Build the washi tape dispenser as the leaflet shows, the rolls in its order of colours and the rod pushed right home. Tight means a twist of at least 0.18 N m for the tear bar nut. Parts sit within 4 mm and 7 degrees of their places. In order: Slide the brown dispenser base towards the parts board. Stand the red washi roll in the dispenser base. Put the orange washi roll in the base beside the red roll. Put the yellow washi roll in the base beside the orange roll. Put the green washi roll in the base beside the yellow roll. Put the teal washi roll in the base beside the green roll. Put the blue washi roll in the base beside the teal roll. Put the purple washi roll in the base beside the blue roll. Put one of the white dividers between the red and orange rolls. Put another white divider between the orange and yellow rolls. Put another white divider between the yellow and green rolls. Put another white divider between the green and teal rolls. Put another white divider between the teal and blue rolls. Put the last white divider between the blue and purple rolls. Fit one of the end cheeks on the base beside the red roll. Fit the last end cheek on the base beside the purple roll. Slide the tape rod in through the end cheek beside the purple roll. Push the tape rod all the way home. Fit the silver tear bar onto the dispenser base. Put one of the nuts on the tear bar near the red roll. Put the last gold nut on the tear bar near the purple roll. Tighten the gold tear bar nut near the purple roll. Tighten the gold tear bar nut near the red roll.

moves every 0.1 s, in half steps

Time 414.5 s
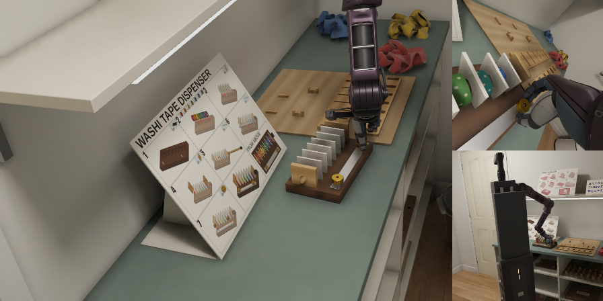C532 R559684533505600499514500599030t513518604i520561605m505561605r492534556l482533550e564580536

hold
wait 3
R500498498506502500500t500511500i500489500m500489500
R500498498508504500500t501507499i500497500m500496499r500500499
R500500498506506500500t500503500i500497500m500496500r500501500
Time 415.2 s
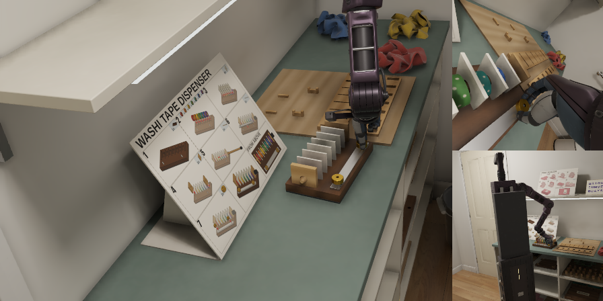C532 R559684533505600502516497599021t513523605i520556606m505556606r492534556l482533550e564581536

R500500498502508500500t501507498i499495498m500495498
R500500498500512500500t502519494i499488497m499488496r500500498l500500498
R500500498500518500500t504530487i498483494m499483492l501500498
R499498498500522500500t504532485i498483494
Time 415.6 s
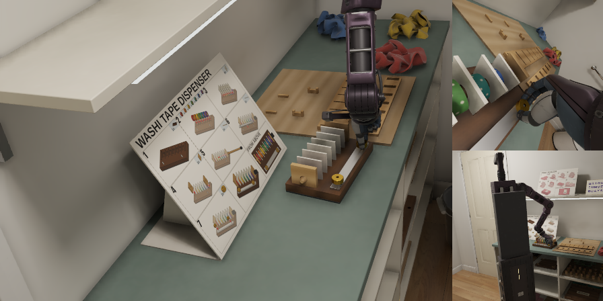C532 R559684533505600503525496597018t513524604i521555605m505554605r492534554l482533548e564582535

R499498498500522500500t504531486m500485493r500500498l501501498
R500498498500516500500r500500498
Ri496484494r500500498l500500498
Rm499484493r500500498l500500498
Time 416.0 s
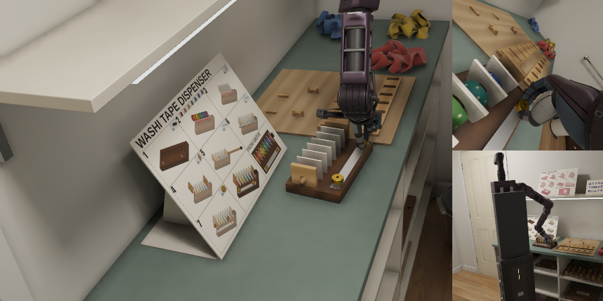C532 R559684533506600502536496593017t511525604i521554605m505555605r492534552l482534546e563582535

hold
R500500498500502500500t506531486r500500498l500500498
R500500498500512500500
R500498498500524500500r500501498l500501498
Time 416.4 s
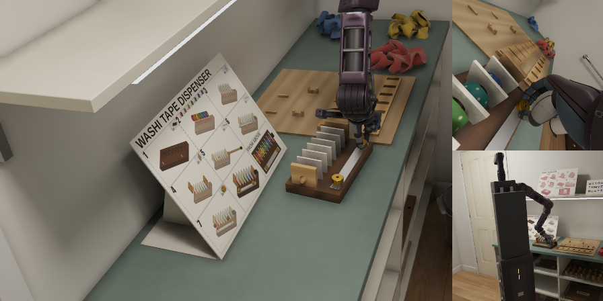C532 R559684533506600502539496592017t511525604i520555605m504554605r492534550l482534544e563582535

R500498500500530500500
R500500500502532500500
R500498500502532500500
R500498498500532500500t508531486r500501499
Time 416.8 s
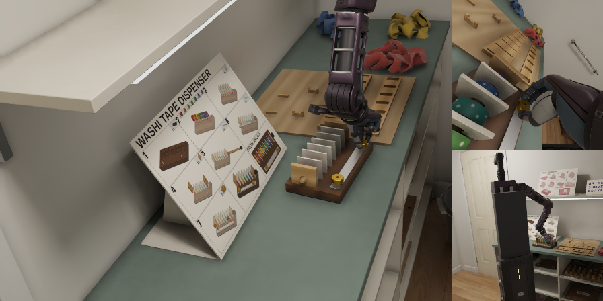C532 R559684533506600501559496580017t510525604i520554605m504554605r492535548l482535543e563582535

R500500500500532500500
R500498500500532500500
R502498499500532500500
R502500499500530500500
